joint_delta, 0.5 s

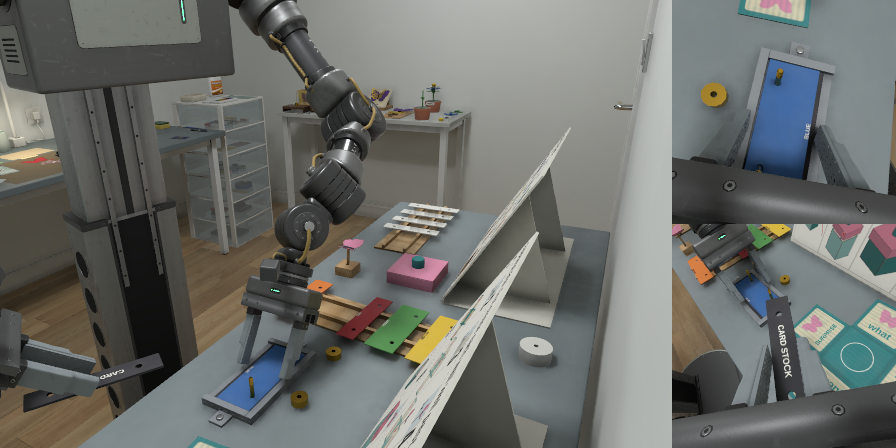R joints 48 62 -83 94 -26 21 -140, 472 -292 144, 21 76 -62, 96 -27 0, 27. L joints 41 12 -75 75 -41 -26 -135, 472 -54 28, 15 -54 -83, -96 -27 0, 67. Torso joints 884. Base. Camera 990 -407 487, -66 65 -37, 71 70 -3

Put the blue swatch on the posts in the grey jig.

R500500500501500500500495 L513524537594427452572471 B500500500
